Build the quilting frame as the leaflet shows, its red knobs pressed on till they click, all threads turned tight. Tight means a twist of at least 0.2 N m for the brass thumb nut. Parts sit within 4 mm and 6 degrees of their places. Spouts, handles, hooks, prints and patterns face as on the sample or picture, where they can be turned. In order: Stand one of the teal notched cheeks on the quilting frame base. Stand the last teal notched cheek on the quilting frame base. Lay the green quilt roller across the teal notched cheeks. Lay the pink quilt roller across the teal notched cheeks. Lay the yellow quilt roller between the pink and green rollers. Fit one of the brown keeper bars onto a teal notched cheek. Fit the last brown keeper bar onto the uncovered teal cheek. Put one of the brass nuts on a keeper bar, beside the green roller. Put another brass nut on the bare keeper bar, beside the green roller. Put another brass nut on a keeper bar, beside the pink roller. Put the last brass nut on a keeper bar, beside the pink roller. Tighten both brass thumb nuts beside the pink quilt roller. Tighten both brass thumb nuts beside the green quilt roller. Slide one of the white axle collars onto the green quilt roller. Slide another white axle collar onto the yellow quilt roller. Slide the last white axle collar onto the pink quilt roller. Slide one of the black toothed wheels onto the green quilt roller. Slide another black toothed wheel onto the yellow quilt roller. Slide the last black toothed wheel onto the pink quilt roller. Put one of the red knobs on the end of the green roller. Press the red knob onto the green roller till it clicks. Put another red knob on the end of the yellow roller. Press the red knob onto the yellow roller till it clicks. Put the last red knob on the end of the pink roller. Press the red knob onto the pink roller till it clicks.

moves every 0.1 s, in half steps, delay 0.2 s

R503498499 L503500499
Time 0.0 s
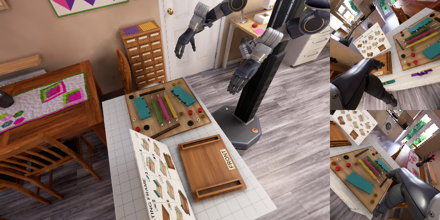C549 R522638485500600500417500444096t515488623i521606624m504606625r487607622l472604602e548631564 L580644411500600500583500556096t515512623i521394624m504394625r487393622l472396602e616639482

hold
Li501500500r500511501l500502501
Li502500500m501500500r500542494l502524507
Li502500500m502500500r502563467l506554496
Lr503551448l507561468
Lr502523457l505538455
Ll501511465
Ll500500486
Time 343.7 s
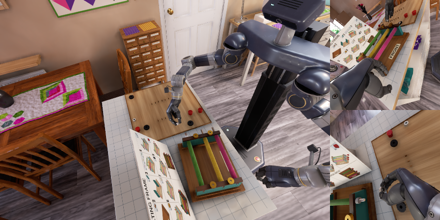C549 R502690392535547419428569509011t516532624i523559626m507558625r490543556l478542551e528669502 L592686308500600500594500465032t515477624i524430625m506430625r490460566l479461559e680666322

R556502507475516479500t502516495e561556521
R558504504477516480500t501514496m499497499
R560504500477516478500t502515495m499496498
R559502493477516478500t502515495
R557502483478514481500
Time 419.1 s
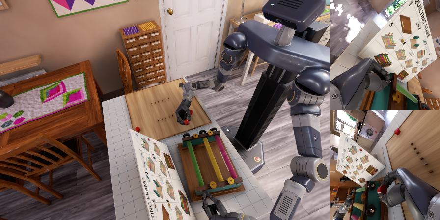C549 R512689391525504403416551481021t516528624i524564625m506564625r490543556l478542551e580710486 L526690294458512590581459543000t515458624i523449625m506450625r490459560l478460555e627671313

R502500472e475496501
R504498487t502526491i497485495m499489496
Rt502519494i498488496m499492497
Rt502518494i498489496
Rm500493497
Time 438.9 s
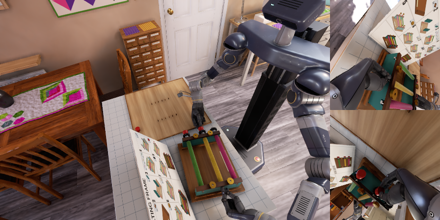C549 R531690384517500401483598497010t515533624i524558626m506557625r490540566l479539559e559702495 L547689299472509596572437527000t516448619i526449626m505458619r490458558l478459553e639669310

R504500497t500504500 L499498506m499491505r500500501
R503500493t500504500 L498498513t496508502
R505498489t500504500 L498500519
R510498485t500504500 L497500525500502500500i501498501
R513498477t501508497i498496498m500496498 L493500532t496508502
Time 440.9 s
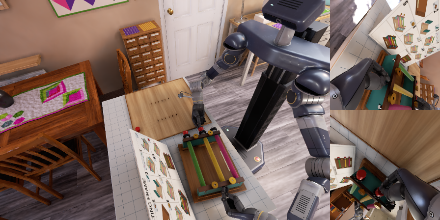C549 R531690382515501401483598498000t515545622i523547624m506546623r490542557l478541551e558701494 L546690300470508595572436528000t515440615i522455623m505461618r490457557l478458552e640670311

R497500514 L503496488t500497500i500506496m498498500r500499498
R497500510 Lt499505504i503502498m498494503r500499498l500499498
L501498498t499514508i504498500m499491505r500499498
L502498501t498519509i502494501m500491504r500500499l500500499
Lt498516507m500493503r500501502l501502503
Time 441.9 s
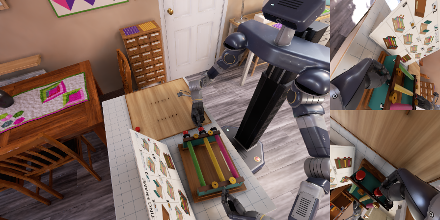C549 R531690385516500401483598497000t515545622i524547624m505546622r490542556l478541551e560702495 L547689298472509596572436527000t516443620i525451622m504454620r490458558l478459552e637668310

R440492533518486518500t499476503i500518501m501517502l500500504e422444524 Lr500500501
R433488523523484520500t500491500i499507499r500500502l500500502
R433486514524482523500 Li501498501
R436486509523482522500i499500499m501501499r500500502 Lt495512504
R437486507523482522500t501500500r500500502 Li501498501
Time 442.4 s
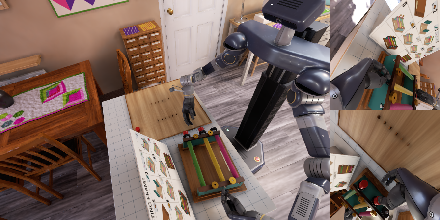C549 R518689393525516405470595509043t514518624i525576626m505575626r490541563l479539558e546691501 L547689298472509596572436527000t516445620i526451622m504454620r490458560l479459554e637668310

R437486505523482522500m501499499
R438486503523482522500t501501501e443432479 Lt495512504
R439488502524484523500e449430477
R439488502524484523500
R440488500523482522500
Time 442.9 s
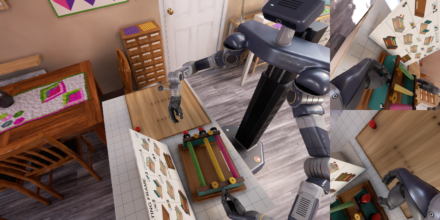C549 R501687395535543417449583521043t515518624i524576625m506576625r490540566l479539559e528673497 L547689298472509596572436527000t516445620i527450623m504454620r490458560l479459554e638668310

R440488500523482522500
R440488500524482525500
R441490498524484525500
R441490498524484523500
R441490498523482522500e482448460
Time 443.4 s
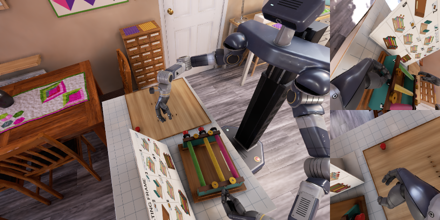C549 R482684395536570438426562527042t515518625i524576625m507575625r490540566l479539559e517655486 L547689298472509596572436527000t516445620i527450623m504454620r490458560l479459554e638668310

R443492499523482522500
R443492499524484523500
R442494496524484525500
R442494496522482524500 Lm500495502
R444496497523482522500
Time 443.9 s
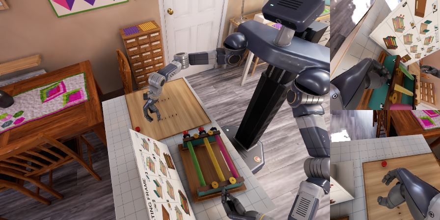C549 R465683395527588462411538525042t515518625i524576625m507575625r490540566l479539559e513643474 L547689298472509596572436527000t516446621i527450623m504454621r490458560l479459554e638668310

R444498497524482523500 Li501498501
R442502496524482525500
R442506496522482524500
R444514497523484522500
R453526500518488518500
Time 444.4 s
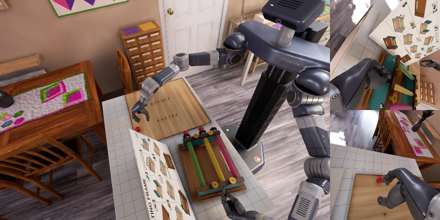C549 R449683395514598484403516515042t515518625i524576625m507575625r490540566l479539559e513639464 L547689298472509596572436527000t516446621i527450623m504453620r490458560l479459554e638668310

R467538499513490515500e507510472
R484536501
R496528503 Lt494512503
R503516504
hold
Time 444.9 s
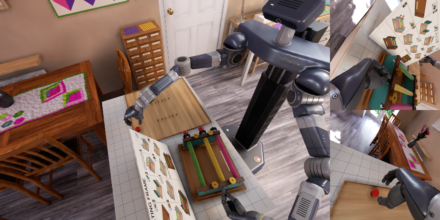C549 R438691394500600500400500506042t515518625i524576625m507575625r490540566l479539559e514640455 L547689298472509596572436527000t516446621i527449624m504453620r490458560l479459554e638668310

Lm500495503
R502498501500500500500 Li501499501
hold
hold
hold
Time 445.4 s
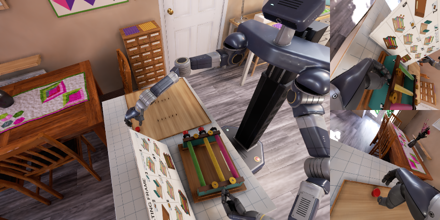C549 R437693394500600500400500506042t515518625i524576625m507575625r490540566l479539559e514641455 L547689298472509596572436527000t516446620i527450624m505454620r490458560l479459554e638668310

Li501498500
R503498504
R505498504
hold
Lm499495503
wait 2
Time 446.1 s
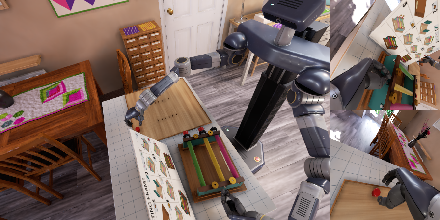C549 R438693394500600500400500506042t515518625i524576625m507575625r490540566l479539559e514641456 L547689298472509596572436527000t516447620i528449624m504454620r490458560l479459554e638668310

R501506503
R501514503
R503526504
R503534504
R503534504 Li499500500
R504532502t500505500i500495500m500496500 Lt495509503
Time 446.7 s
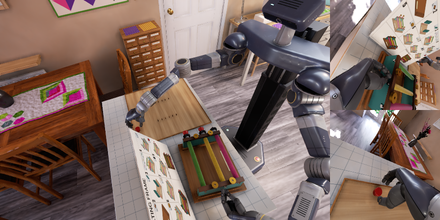C549 R438697394500600500400500506042t515518625i524576625m507575625r490540566l479539559e514643455 L547689298472509596572436527000t516448621i528448624m504454621r490458560l479459554e638668310

R501524503t500513500i500488500m500488500 Li499501500
R501516503i500488500m500488500
R503508504t500505499i499497500m500498500
Rt502514496i499494498m499495498r500500498l500500499
Rt503526490i498488496m499489495r500500497l501500497 Lt496509502m499495503
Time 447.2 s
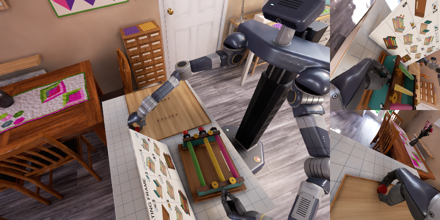C549 R438704394500600500400500506024t515527625i524566626m507566626r490540566l479539559e515647455 L547689298472509596572437527000t515449621i528449624m504454621r490458560l479459554e638668310

Rt503530488i498484495m499486494
Rr500500497l501501497
Ri497483495m500486495r500500497 Lm499495502
Rl500500498
Rr500500497l500500498
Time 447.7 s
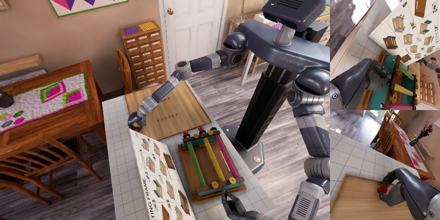C549 R438704394500600500400500506021t514530624i524566625m506566625r491540562l479540556e515647455 L547689298472509596572437527000t515450621i527449624m504453621r490458560l479459554e638668310

R501500503 L502498501
R501490503t504528489r499500497l500501498 L503498493
R503478504 L508498484i499501499
R509460504499502497500t503526490i498485495m499487495r500501498l500501498 L522496477
R520450505496506494500t503525491m499488495e496472509 L544494479
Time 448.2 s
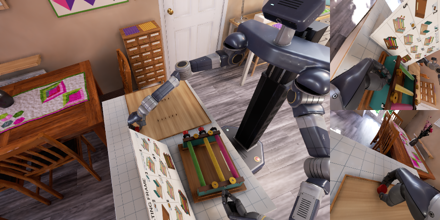C549 R438702394500600500400500506021t515530624i524566626m506565625r490540558l479541552e515646455 L547689296472509596572436527000t515450621i527449624m504453621r490458560l479459554e637667310

R539452506488510488500i498486495l500501499 L566496492499496502500t497508502m499495503e554504499
R559464511483516481500t503524491r499501499 L578500509500496500500e574516512
R568474511481520475500 L562504528500498500500e566524521
R568484511480520472500 L536506540500498500500t497508502
R566492510479520474500t503527490i498485495m500487495r500502499 L513504537m499495502
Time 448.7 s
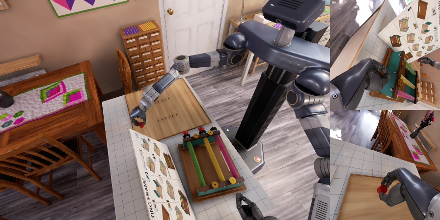C549 R448692395511599490402512515021t515530624i524566625m505565625r490542556l478542551e513641462 L562689294470509595572437528000t515451620i527450623m504453622r490458560l479459554e647668311

R566496510479522474500 L499500529t497511504i500499501m499493503r500502506l500502505
R566496510480522472500 L498498517t497511504
R566496510480520472500 Lm499493503r500501505l500501504
R569498509479520474500 Lt499502501i499500500m500498501
R569498509479520474500e508528537 Lt500499500m501499500
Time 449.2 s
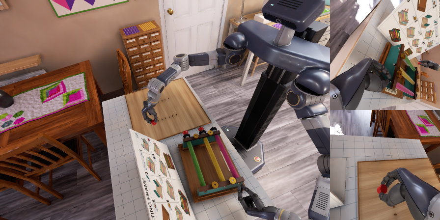C549 R467689396529590468412539529021t515530624i524566625m505565625r490543556l478542551e513645473 L564690301470509595572437529000t513460624i527449624m503446624r490460565l479461559e656674315

R569500509480520472500e510526538 Lt501498500m502498500
R566500510480520472500e514536536 Lt503485494i497505498m501504497r500500498l500500499
R567500508479520474500 Lt506469483i495513494m500513492r500500497l501500497
R567502508481520475500 Lt508460472i494519490m500519488r500500497
R569502509481520475500t502526490 Lt505473482i495513493m502513492r500500497l501499497
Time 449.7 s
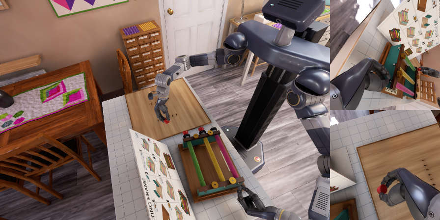C549 R488689398541571442434567534021t515530624i524566625m505565625r490543556l478542551e517657486 L564690301470509595572437529000t514450620i525451623m502448622r490460565l479461558e656673315

R568502506479518474500 Lt502497498i498504497m500501500r500500497l501499497
R568502506479518474500e532550531 Lt500508506i501502499m499493506r500500497
R570502507479520474500e537550529 Lt499515509i503498500m499487508r500500497l500500498
R571504505479520474500e542554527 Lt498521512i503493502m499485508r500500497l500500498
R572504504481520475500 L501498503t497524512i503492502m500486506l500500498
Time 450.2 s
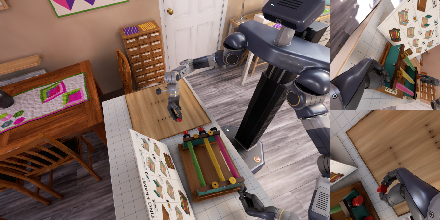C549 R505688398542550425456584531021t514530624i524566625m505565625r490543556l478542551e524668494 L564690301470509595572437529000t515435612i523456621m505458617r490460560l480460554e656674315

R572504502482520473500 Lt496523511i503492502r500499498l500499499
R572504502479520474500 Lr499498500
R573506500479518474500 Li502496502l500499501
R577504497481518475500 Li502496502r500499502l500500502
R579504494481520475500e587560500 Lm499494503
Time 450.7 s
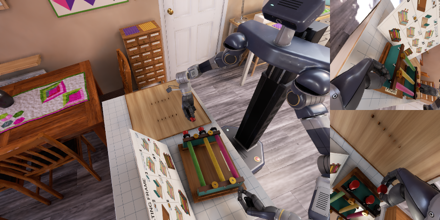C549 R524689398535524409483597519021t514530624i524566625m505565625r490543556l478542551e539685500 L564690301470509595572437529000t516442618i525451621m504449622r490459558l479459552e656674315

R576504486481520475500 Lt495517506i502497501
R567502472485516481500
R553500464489510486500 Lr500500501
R532500467493504492500 Ll500500501
R514502476 Lt500494497i499503499m500503498
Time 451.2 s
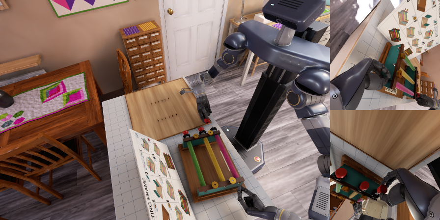C549 R543689393521502402506600503021t514530624i524566625m505565625r490543556l478542551e562702498 L564690301470509595572437529000t513454623i527447623m504444624r490458560l479459554e655673315

R504502487500500500500 Lt504475487i496512496m500512494
R501500498 Lt508462475i493518492m500520489r499500498l500500499
Lt506469478m501517490r499500497l500499498
Lt501488492i498507496m500509495
Lt500496498i502504498m498502499r500499497l500499498
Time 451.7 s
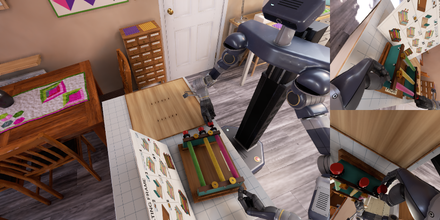C549 R546689387520500402508600502021t514530624i524566625m505565625r490543556l478542551e564704494 L564690301470509595572437529000t515441615i521455620m506452620r490458559l478459554e655673315

Lt500502502i503499500m499495504l500499498
Rt504525491m500487494 Lt498515509i502492503m500491505r500499498l500499498
R499500502 Lt498521511i503490504m501489506r500499498l500499498
Lt497520509r500499499l501500499
Lr500500501l501501501
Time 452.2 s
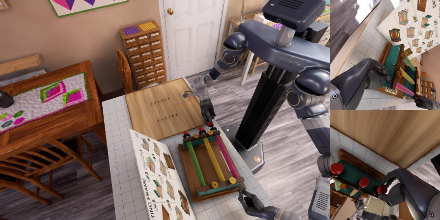C549 R546689387520500402508600502021t514530624i524566625m506565625r490543556l478542551e564704494 L564690301470509595572437529000t515442617i525452621m504451621r490457556l478457551e655673315

Rt503527490i497484495 Lt496517506r500501503l501502503
Lr500501504l501502503
R502500501 L500498504t495517506i502496502r500501503l501501503
R504502497 L501498507
R503504493500498500500 L500498509t495517505i502496502
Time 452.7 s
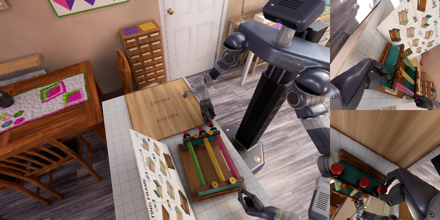C549 R546689387520500402508600502021t515530624i523566625m506565625r490543556l478542551e564704494 L564690301470509595572437529000t516443618i525450622m505450622r490458559l479459553e655673315

R503502488 L499496511
R504498487 L500496509t494516505i502497501
R504498487 L501498507t494515505m499493503
R504500491 Lt494515505r500500501
hold
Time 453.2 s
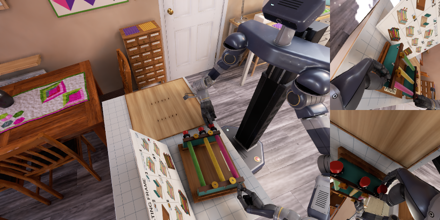C549 R547690384521500402508600502021t515530624i523566625m506565625r490543556l478542551e562704493 L564689303470509595572437529000t516445619i526449623m505450622r490458560l479459554e656674315

hold
Lt497499499i498503499m500502499
L501498503t503477488i496512496m500512494
Rt501514496i499492498m500494498 Lt507462475i493519491m500520488r500500498l500500499
Rt499500500i500499500m500499500 Lt506468478i494515493m500518490r500499497l500500498
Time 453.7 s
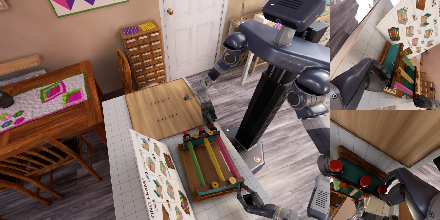C549 R547690383521500402508600502021t515530624i523566625m506565625r490543556l478542551e561704492 L564689303470509595572437529000t511455622i527448623m503445624r490458561l479459555e656674315

Rt500499500i500502500m500501500 Lt501485490i499507497m501512494
Rt500498500i500503500m500503500 Lt499493495i503503500m498508496r500499497l500499498
Rt500497500i500504500m500504500 Lt498500500i503499501m499504498l500499498
Lt498514508i502493503m501494504r500499498l500499498
Ri500501500m500501500 Lt497520510i503491504m501490505r499499498l500499498
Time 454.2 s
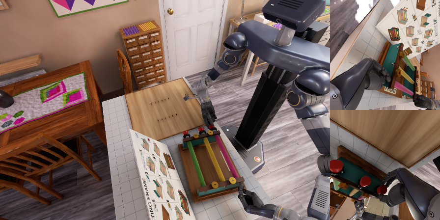C549 R547690383521500402508600502028t514526624i523569626m506568625r490543556l478542551e561704492 L564689303470509595572437529000t514438613i524457621m503453620r490457557l478459552e656674315

Rt501498500r500499502l500500503 Lt496520509i502492503l500499499
R499500506t501499500i500499500m501500500r500498506l501498505 Lr500501501l501501501
R498500513r500498504l500499503e505498509 Li501497501r500502503l501502503
R498500519t500506500i500494500m501495500r500498508l501498506e510498512 Lr500501504l501502503
R497502521e514502511 Lr500501503l500501503
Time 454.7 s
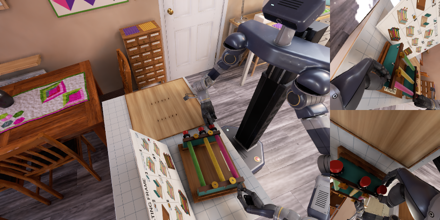C549 R547690384521500402508600502031t515524624i523570626m506569625r490541560l478540555e561703493 L564689303470509595572437529000t516444617i526450624m504449623r490458557l478459551e656674315

R498502517i500494500m500495500
Rt500505500i500494500m500495500
Rt500504500i500494500m500495500 Lt494515505r500500501
Rt500505500i500494500m500495500 Li501498501
Rt500505500i500494500m500495500
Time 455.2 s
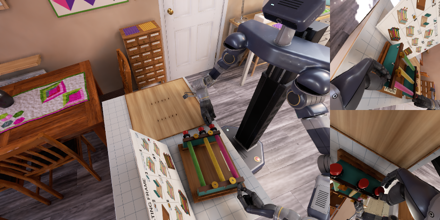C549 R546690387521500402508600502016t515531625i523561626m507562625r490540566l479539559e564704494 L564689303470509595572437529000t516445618i526449624m504449623r490459560l478460554e656674315

Rt500505500i500494500m500495500 Li502497501
Rt500505500i500493500m500495500 Lm500494503l501500500
Rt500505500m500495500 Li501498501
R502500501t500505500m500495500 L500498504i499500500
R502500496t500506498i499496498m499497498 L498498508t500495498i497504499m500503499l500500501
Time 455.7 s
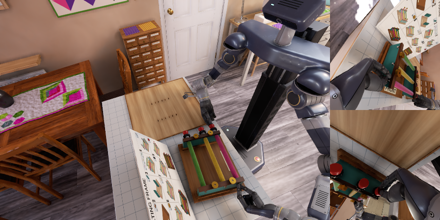C549 R546690387521500402508600502000t515539625i524552626m507554625r490540566l479539560e564704494 L564689303470509595572437529000t512456622i528447625m504444625r490459560l479460555e656674315

R503498493t502519492i497490496m499491495r500500498l500500498 L499500511t504475487i495513494m500513493
R504498491t503525488i497488494m499488493r500500497l501500497 L499500515t508462475i494520489m499520487r500500499l500499499
R507498490t504527487i497487494m499488494r500500497 L498500519t508465475i494516490m500520487r500499497l501499498
R509498486t507540474i494480488m497481488r500500497l501500497 L493498523t508468478i498510494
R510498480t507542471i492480489m496480487r500500497 L490498529t508470479i499510494m497520489r500499497l500499498
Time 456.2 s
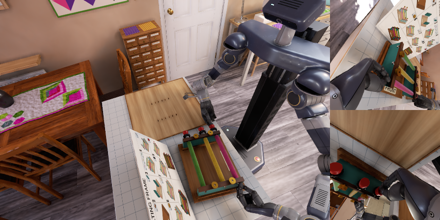C549 R546690385521500402508600502000t516543623i524549625m508550624r490540564l479539557e563704493 L564690304469509595571436530000t512449619i521458620m506445623r490459560l478459554e657675316

R510498478t507536474i493484491r500500497l500500498 L490498535t508470480m497521489l500499498
R516494477i494484491r500500497l500500498 L489498541
R518494473l500501498 L488498543t509470480r500499499
R518496471r500501497l500501498 L487498545
Rt507534476m499484489l500501498 Lt509470479i498509495
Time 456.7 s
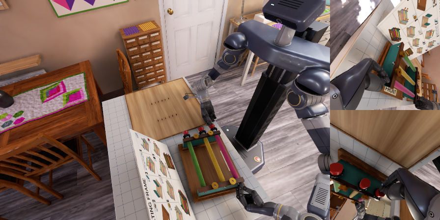C549 R546690384519501402508600503000t515551621i523544623m505546622r490540559l479539554e562704492 L564690304467510594571437532000t512448618i520459619m506444623r490457557l478458551e658676317

hold
Rt506534475i495485491r499501499l500501499
Rt507534475r499501499l500501499
R518496477t507535475 L490496544
R518496482i495484491r500502499l500501499 L492496539
R515496487 L494494530
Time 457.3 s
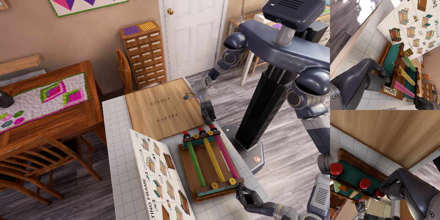C549 R546690384519501402508600503000t515551621i522544622m505546622r490541557l478541551e562704492 L564690303466510594570437532000t512448618i521460619m506444623r490457556l478458551e658676317

R511496496 L494494522
R507498503t507534475 L497494512
R503498508t506532477i494483490e499498506 L499492502t509470479e495490493
R501500512t506532478m499485490l500500501e500498509 L503492495m498522488
R497500514i494483490 L503494488
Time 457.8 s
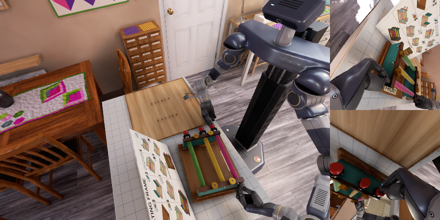C549 R546690385520500402508600502000t515551621i523546624m505546622r490543556l478542550e563704493 L564690303469510595571436530000t513447618i521459620m506444624r490457556l478458551e657675316

R498500513t506531478i494484491 L503496490
Rt504528481i495486492m499487491l501500499 L502498496
Rt503522486i497489495m499490494r500501498l500501498
Rt501516490i498492497m499493497
Rt500510493i501493498m499496498r500501498l500501498 Lt507472481i498508496m498520489r499500498l500500499
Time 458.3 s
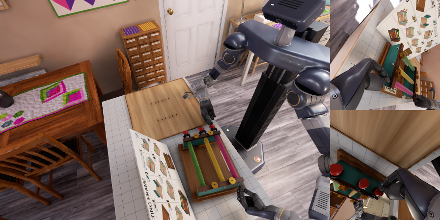C549 R546690387521500402508600502000t516551621i523546624m505546622r490543556l478542551e564704494 L564689301470509595572437529000t513447619i521459620m506444624r490457556l478458551e656673315

R499498506t501506495i503496499m500499500l500499500 L501498498t506477485i499504498m499516491r499500499
R498498513t499487501i502511503m502512503r500499501l501498502 L503498493t503500498i504489504m499500498r500501502l500501501
R495496524t497468503i503528504m500525504r500497506l501497508 L505492480t501529504i506472506m498483501r500501505l501502506
R493488537t497462504i503531504m499527504r500497511l501497510 L509486469t501540505i504465506m499478502r500503510l501502505
R493478541i501522501m501524502l501498508 L509476464t501537505i502473503m500479502r500502508
